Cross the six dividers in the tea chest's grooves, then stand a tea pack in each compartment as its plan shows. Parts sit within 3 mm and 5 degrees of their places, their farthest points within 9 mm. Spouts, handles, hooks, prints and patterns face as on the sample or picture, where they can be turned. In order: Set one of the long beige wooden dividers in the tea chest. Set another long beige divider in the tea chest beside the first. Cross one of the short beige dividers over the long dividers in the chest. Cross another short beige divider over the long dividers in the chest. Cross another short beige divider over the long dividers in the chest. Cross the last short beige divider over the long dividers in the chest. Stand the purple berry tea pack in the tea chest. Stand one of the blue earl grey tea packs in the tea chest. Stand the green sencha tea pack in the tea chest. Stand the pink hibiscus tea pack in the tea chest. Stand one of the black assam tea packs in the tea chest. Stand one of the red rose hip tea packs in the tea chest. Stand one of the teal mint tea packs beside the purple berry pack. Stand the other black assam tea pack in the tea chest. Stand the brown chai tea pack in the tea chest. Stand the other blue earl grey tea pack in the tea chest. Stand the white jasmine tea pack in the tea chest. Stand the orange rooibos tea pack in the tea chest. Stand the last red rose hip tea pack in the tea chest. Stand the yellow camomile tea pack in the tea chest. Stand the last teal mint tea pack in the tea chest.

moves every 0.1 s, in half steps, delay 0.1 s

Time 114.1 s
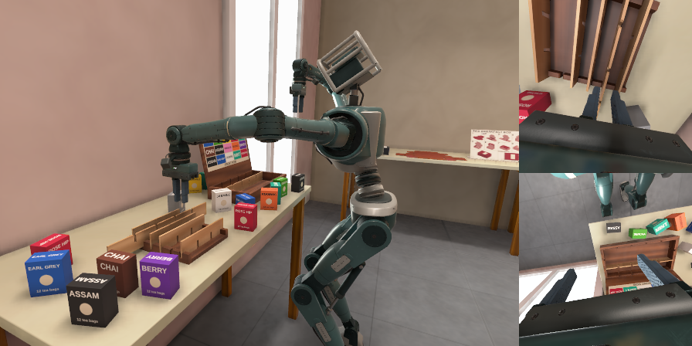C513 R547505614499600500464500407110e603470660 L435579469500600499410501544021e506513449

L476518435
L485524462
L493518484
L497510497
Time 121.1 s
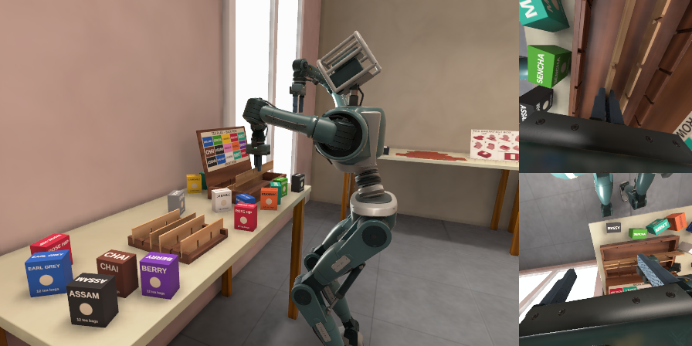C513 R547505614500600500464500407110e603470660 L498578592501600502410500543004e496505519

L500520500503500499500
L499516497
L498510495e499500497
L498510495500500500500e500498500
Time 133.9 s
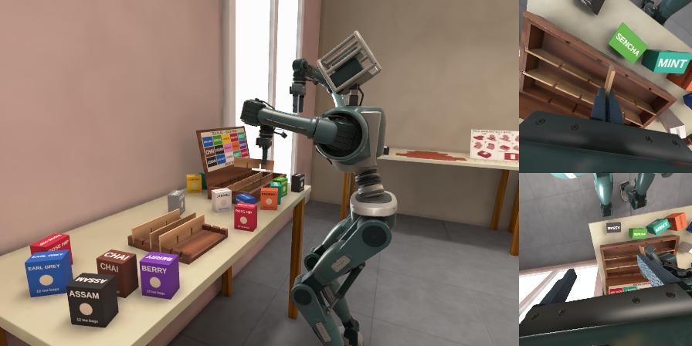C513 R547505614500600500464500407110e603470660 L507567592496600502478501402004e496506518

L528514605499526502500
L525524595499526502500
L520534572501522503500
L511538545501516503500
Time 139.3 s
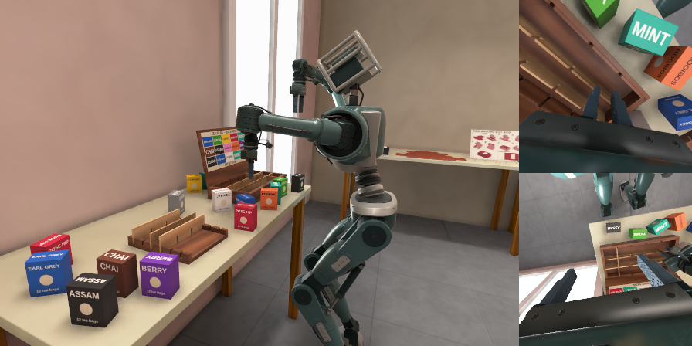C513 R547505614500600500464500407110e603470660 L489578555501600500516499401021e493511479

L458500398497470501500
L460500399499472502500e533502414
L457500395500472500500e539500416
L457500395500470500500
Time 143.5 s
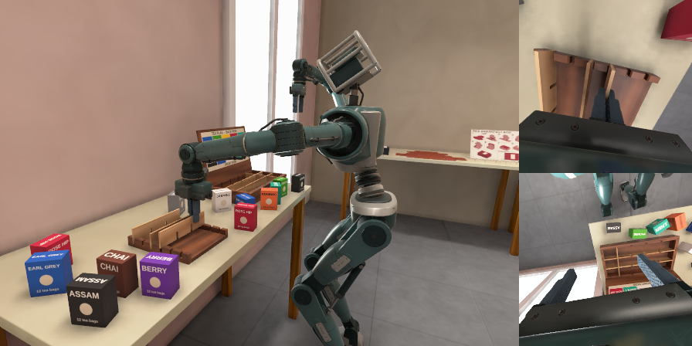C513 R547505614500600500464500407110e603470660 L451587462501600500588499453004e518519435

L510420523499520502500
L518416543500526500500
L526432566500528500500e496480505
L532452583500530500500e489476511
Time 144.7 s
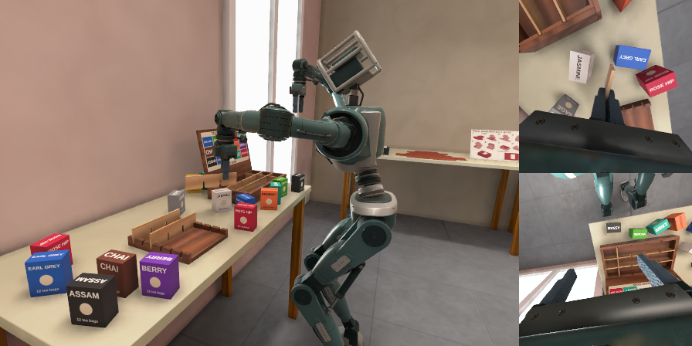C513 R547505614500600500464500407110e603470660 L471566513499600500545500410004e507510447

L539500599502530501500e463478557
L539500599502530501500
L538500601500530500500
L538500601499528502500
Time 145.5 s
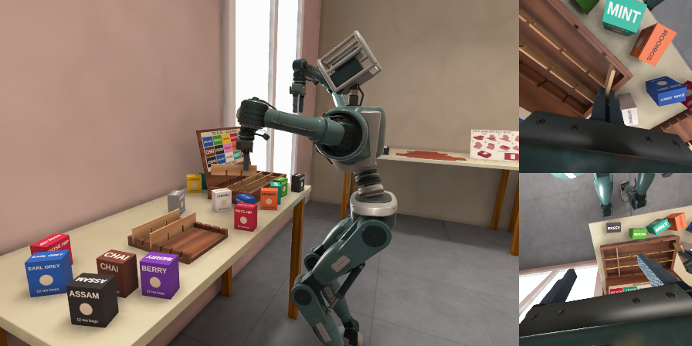C513 R547505614500600500464500407110e603470660 L488567555498600501502501400004e493505481

L538500601501530503500e489492594
L538502601502530501500
L539504599500530500500
L540508597499530502500
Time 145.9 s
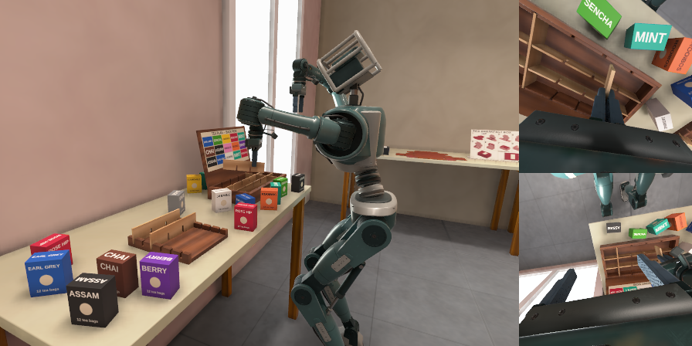C513 R547505614500600500464500407110e603470660 L496567577497600501479501402004e492505502

L537514593501528503500
L533524588501526503500
L524534565501524503500
L517538541499518502500
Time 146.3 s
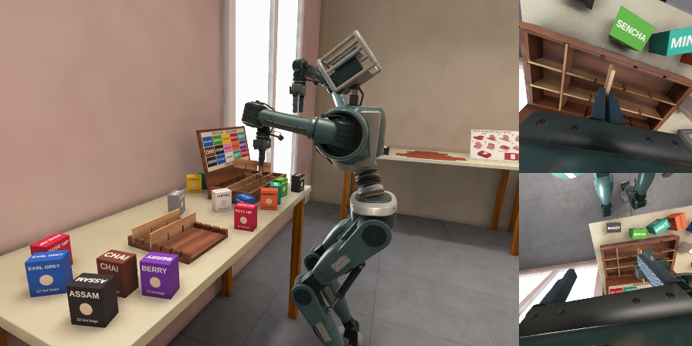C513 R547505614500600500464500407110e603470660 L504572595496600501460500408004e496508520

L506530517
L502518505
L498508499502500501500
L498504499
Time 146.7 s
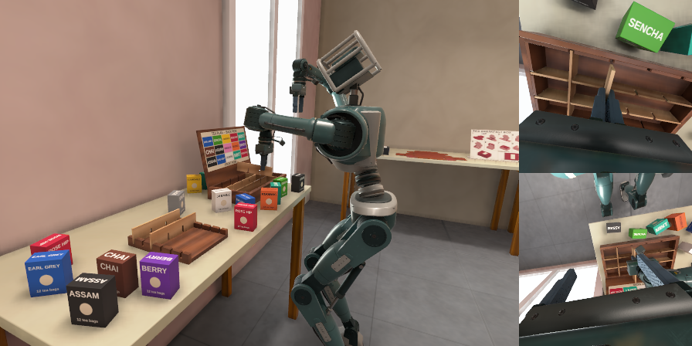C513 R547505614500600500464500407110e603470660 L504577597496600502457500410004e496511523

hold
hold
hold
L501510496501500503500
L504520495502500505500
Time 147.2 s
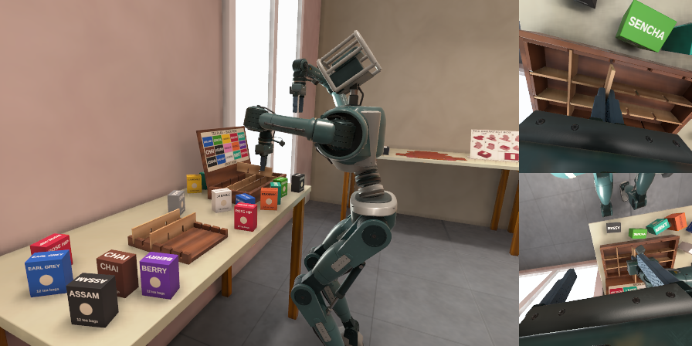C513 R547505614500600500464500407110e603470660 L504577597495600502457500410004e496511523

L503524497502500505500
L503522499502500505500
L505516498
L505512498500500500500
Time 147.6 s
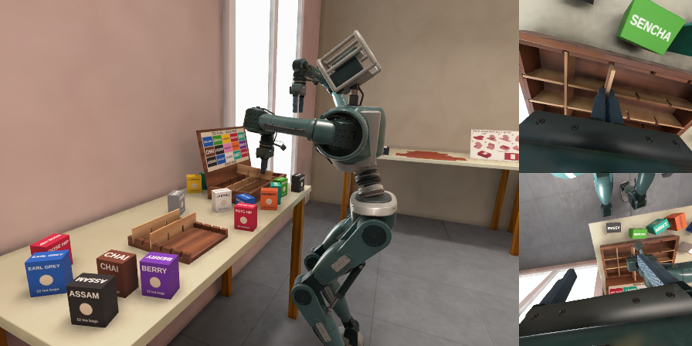C513 R547505614500600500464500407110e603470660 L505581596492600504457500410004e496512522

L503512497499500497500
L501512498496500494500
L501512498495500492500
L500514500495500490500
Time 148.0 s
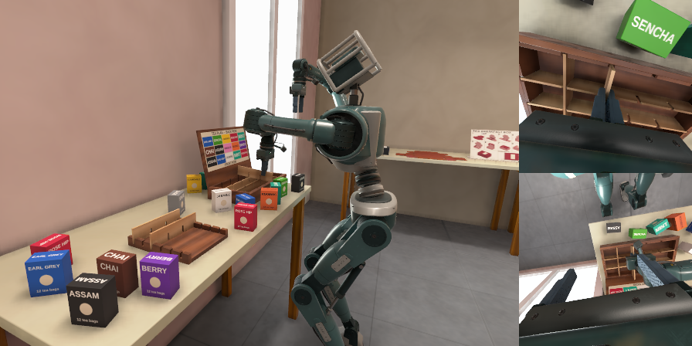C513 R547505614499600500464500407110e603470660 L505583596494600503457500410004e496514523

L498520499495500490500
L498526499495500492500
L498532499497500492500
L498534499
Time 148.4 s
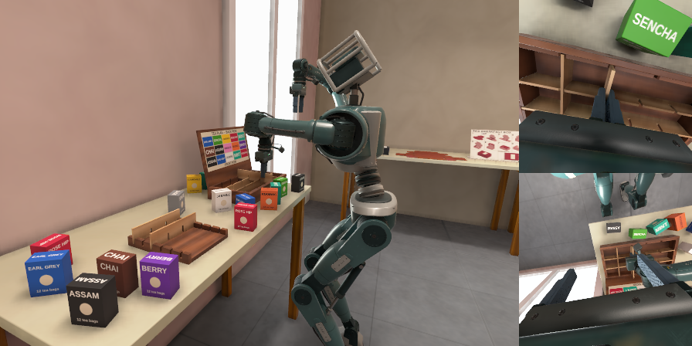C513 R547505614499600500464500407110e603470660 L505586596499600500457500410004e496517524

L498534499496500494500
L498534499496500494500
L498532499
L498526499
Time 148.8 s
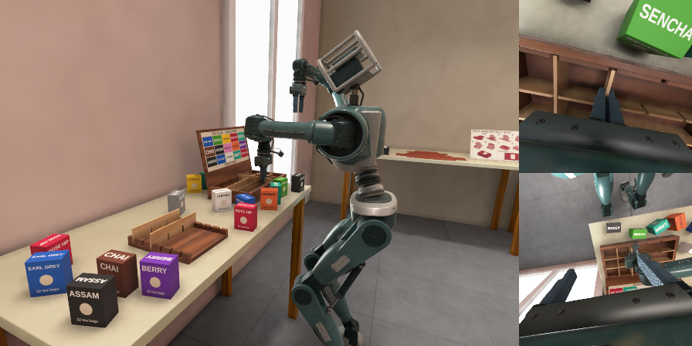C513 R547505614499600500464500407110e603470660 L505592596501600499457500410004e496521525

L498516499
hold
hold
L498514499499500497517
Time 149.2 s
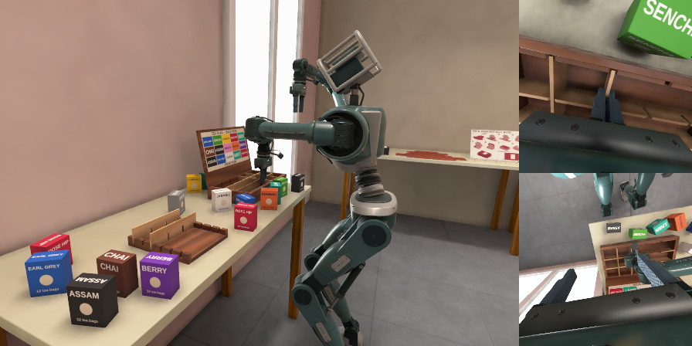C513 R547505614499600500464500407110e603470660 L505593596501600499456500410004e496521525

hold
hold
hold
L502484501
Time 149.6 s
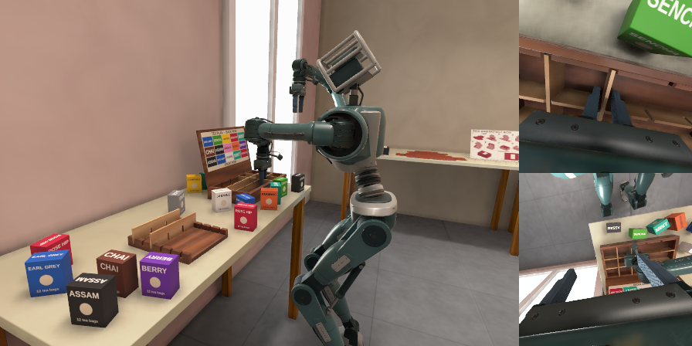C513 R547505614500600500464500407110e603470660 L505595596502600499457500410021e496522525

L500458500e500472500
L494436489500494500500e496458488
L486428469498486499500
L475440443500478500500
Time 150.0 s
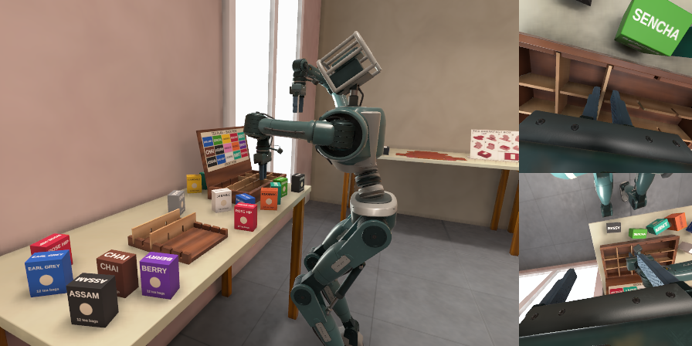C513 R547504614500600500464500407110e603470660 L503583593502600499461500408021e495515521

L464464422500472500500
L458484409500470500500
L454494403498468499500
L456498404498468499500
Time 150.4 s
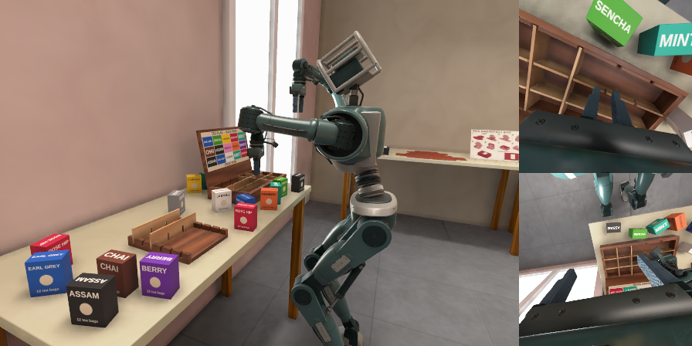C513 R547505614500600500464500407110e603470660 L495578575502600499482500402021e491511502

L456500404498468499500
L456500404499468502500e507492410
L455500406499470502500e512492413
L455500406500470500500e517498417
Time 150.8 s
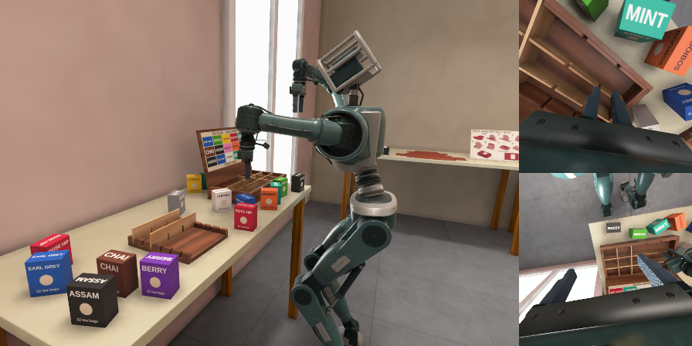C513 R547505614499600500464500407110e603470660 L485578554501600500505499400021e492510482

L454500403498468499500
L456500404498468499500
L455500406499468502500
L456500404499468502500
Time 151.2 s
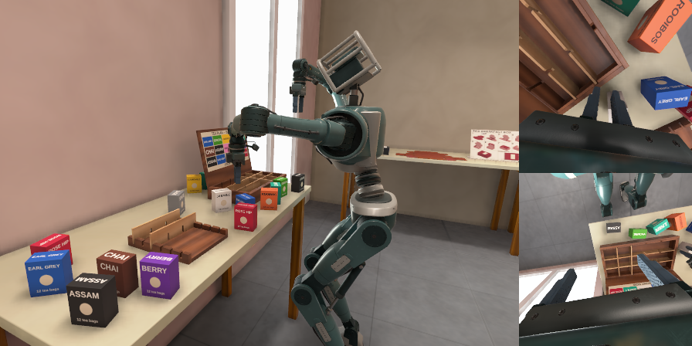C513 R547505614500600500464500407110e603470660 L475578534502600500529499404021e497511464

L456500404500468500500
L454500403500468500500
L456500404497468501500e532504450
L457500406497468501500e532502455
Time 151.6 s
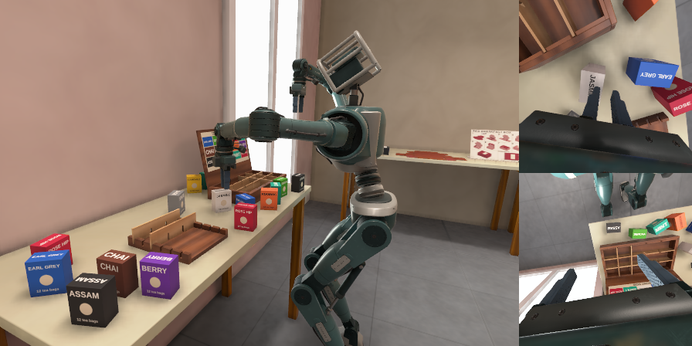C513 R547505614499600500464500407110e603470660 L465578513501600500551499414021e504513451

L455498406499468502500e530504460
L456500404500470500500e528506466
L456500404500470500500e523506473
L456500404499468502500e519508477
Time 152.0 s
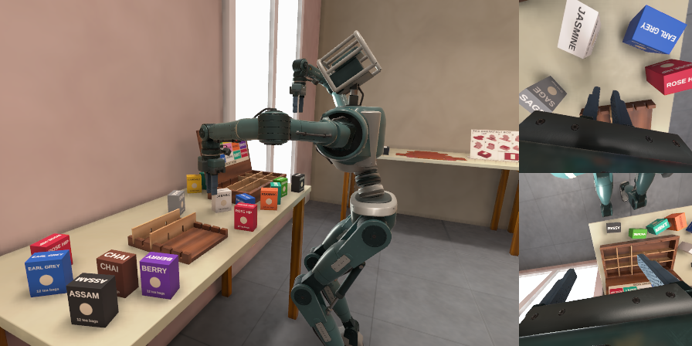C513 R547505614500600500464500407110e603470660 L456578492501600500570499429021e510514443

L457500406499468502500e512506485
L457504406500468500500e511504489
L457506411500470500500
L464514426499476502500
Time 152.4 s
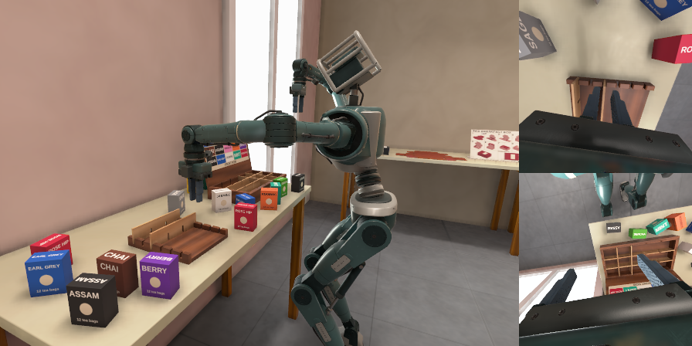C513 R547505614499600500464500407110e603470660 L446579472501600500585499447021e513515441

L476522452499484502500
L489524474499490502500
L497514492
hold
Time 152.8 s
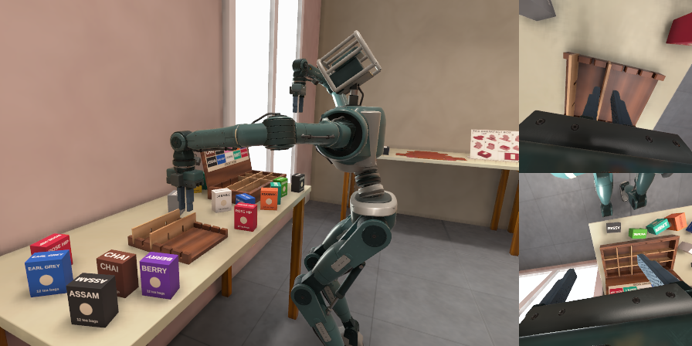C513 R547505614500600500464500407110e603470660 L443583465500600500589500455021e512517441

L499502502
hold
hold
hold
L499514502499500497500
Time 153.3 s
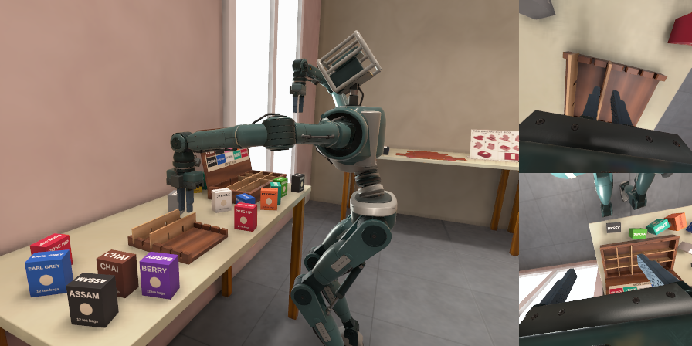C513 R547505614500600500464500407110e603470660 L443583465500600500589500454021e512517441

L497532503
L497542503
L497542501
L500530500
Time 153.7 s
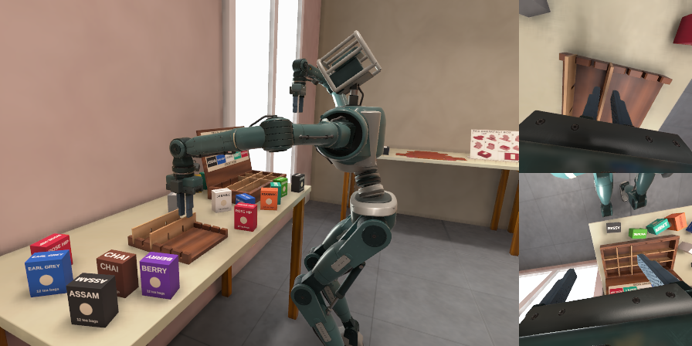C513 R547505614500600500464500407110e603470660 L442590466501600499589498454021e510519443

L500518500
L500508500
hold
hold
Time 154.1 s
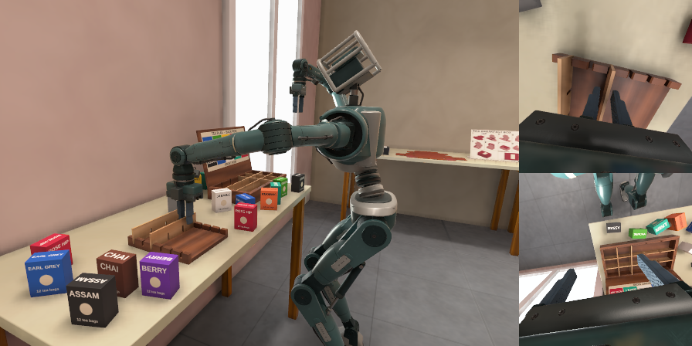C513 R547505614500600500464500407110e603470660 L443593466501600499589498454021e510520443

L500500500500500500479
hold
hold
hold
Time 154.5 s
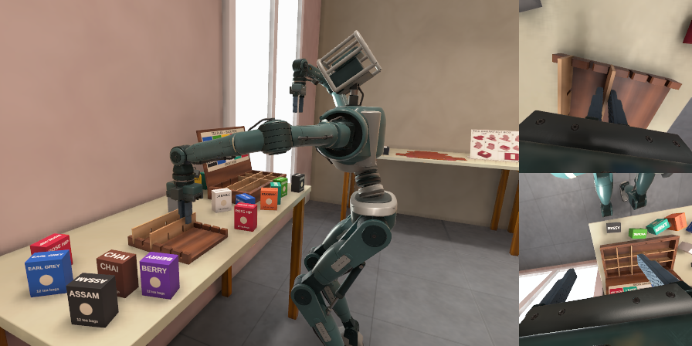C513 R547505614500600500464500407110e603470660 L443593466501600499589498454005e510520443

hold
hold
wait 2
L500486500
L500468500
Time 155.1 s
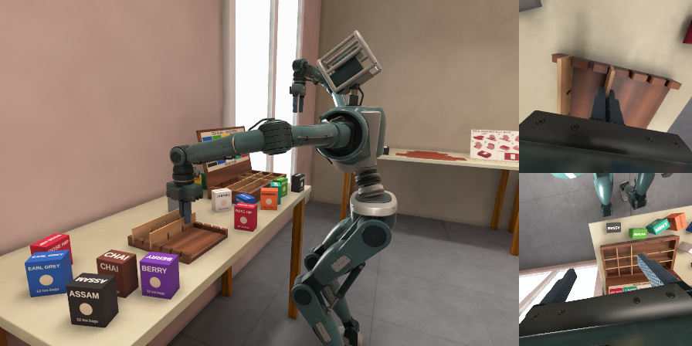C513 R547505614500600500464500407110e603470660 L443592466502600499589498454004e510520443

L501446503500506500500
L506430507499514502500
L517416522499524502500
L532416538500532500500
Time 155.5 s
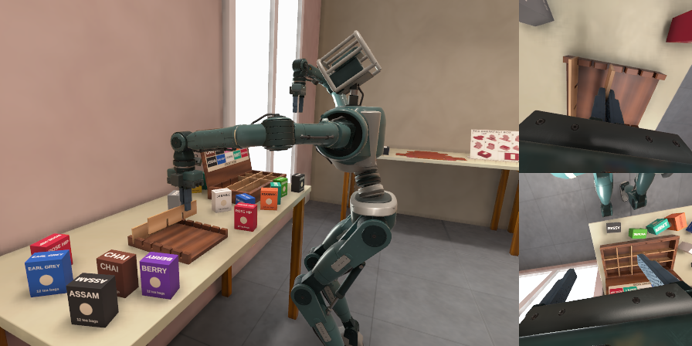C513 R547505614500600500464500407110e603470660 L444578468500600499584499446004e513516440

L548432559500534500500e512478490
L560454572500534500500
L565474581500534500500
L568488584501534498500
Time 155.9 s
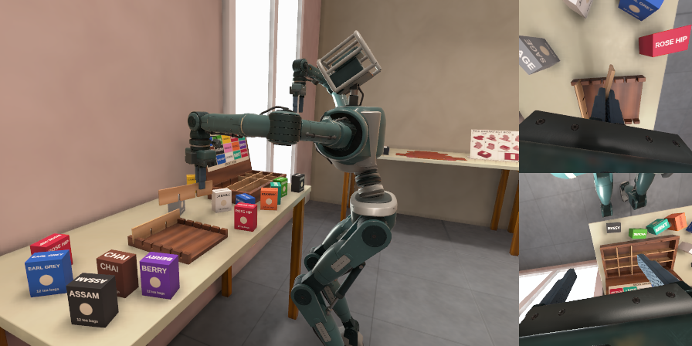C513 R547505614500600500464500407110e603470660 L456567482499600499567500426004e516513438

L567496588503534499500
L565502592502534501500
L562502595500534500500e479486522
L558502595500534500500e471482532
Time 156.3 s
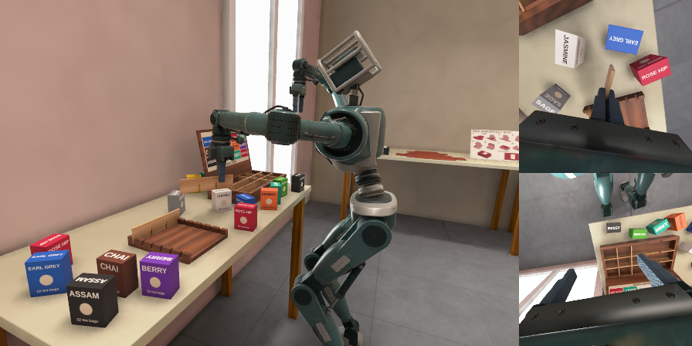C513 R547505614500600500464500407110e603470660 L470566501499600500547500412004e513512441

L553500595500536500500e465482540
L552502599500536500500e459484551
L547500600500534500500e455484560
L542500602502534501500e456482569
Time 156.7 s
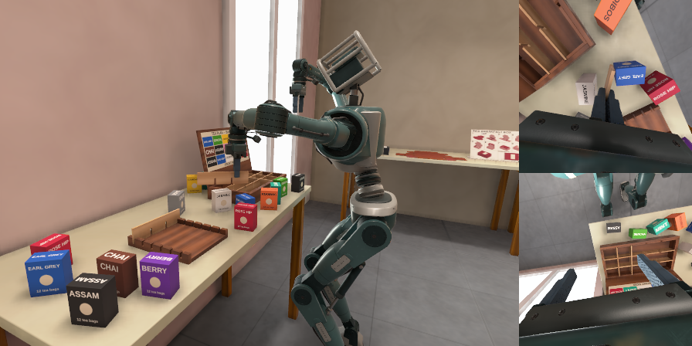C513 R547505614500600500464500407110e603470660 L481566522498600500522500402004e505508452

L538502602502534501500e456482580
L533500603499534502500
L528500605499534502500
L526502606502534501500
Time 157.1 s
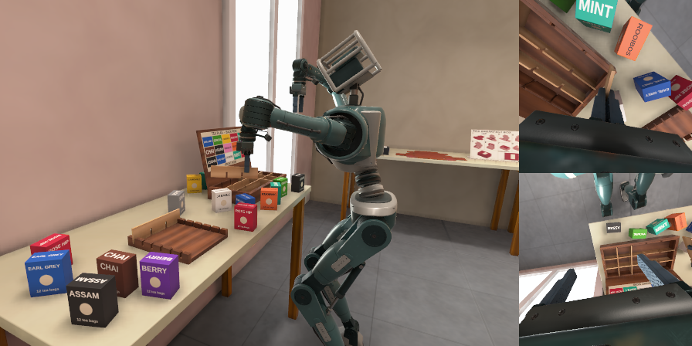C513 R547505614500600500464500407110e603470660 L489566545497600500496500400004e496505471

L523504607502534501500
L523506607501534503500e483494605
L521514602499534502500
L519524595499532502500
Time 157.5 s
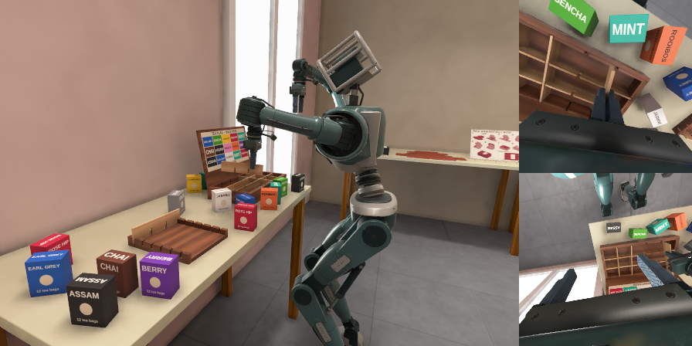C513 R547505614500600500464500407110e603470660 L494568568497600501471500404004e492504493

L513534572501526503500
L508538546501520503500
L503530520502512501500
L500520504
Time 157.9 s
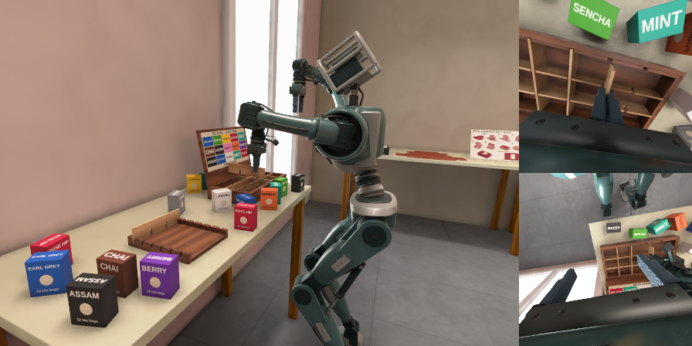C513 R547505614500600500464500407110e603470660 L496575579496600501456500410004e492509505

L499510497
L501504498
hold
L500500500
hold
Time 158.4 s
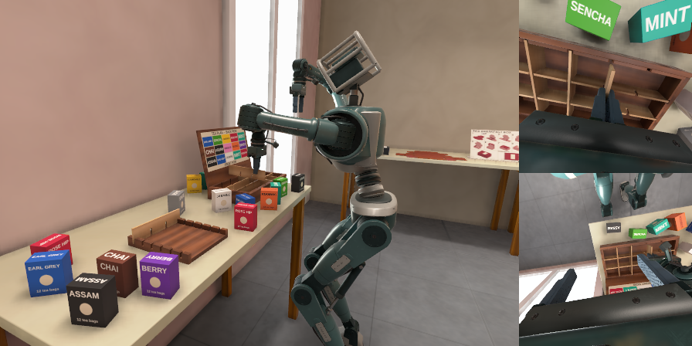C513 R547505614500600500464500407110e603470660 L496577579496600502456500410004e492509504

hold
L503510499500498504500
L505520498502498507500
L505524498503500508500
L503522499
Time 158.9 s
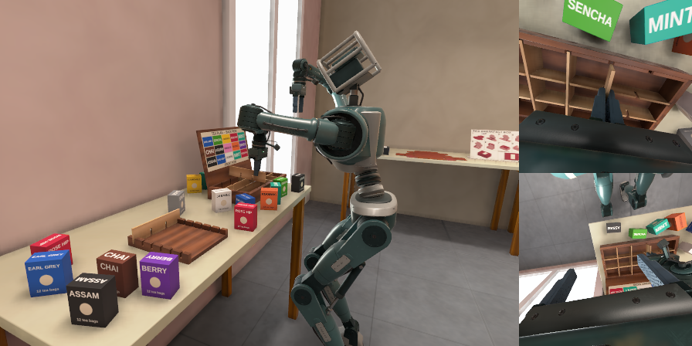C513 R547505614500600500464500407110e603470660 L497580578492600503457499410004e492510504

L503516499
L503512497
L503510499499500497500
L501510498498500495500
